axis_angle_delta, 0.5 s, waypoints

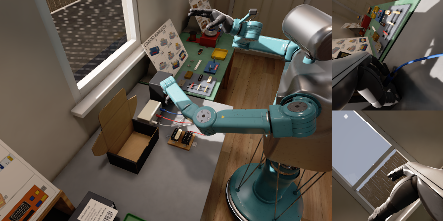R 523 62 1296, 53 84 12, 83 -54 16, 96, tips 15 -12 123, 21 106 124, 4 106 125. L 676 44 811, 31 4 -95, -11 99 0, 16, tips 19 -25 106, 17 -68 108, 7 -45 67. Base. Camera 230 875 1619, 35 -64 -69, -88 -47 -2

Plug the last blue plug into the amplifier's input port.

right position: 0.0 0.0 0.0
left position: -2.7 -0.2 4.6; rotation: 0.04 -0.96 -0.27 0.2; gripper: 2.7; thumb: -0.3 0.9 0.1; index: -0.1 -1.0 0.0; middle: -0.1 0.2 0.8
base: 0.0 0.0 0.0
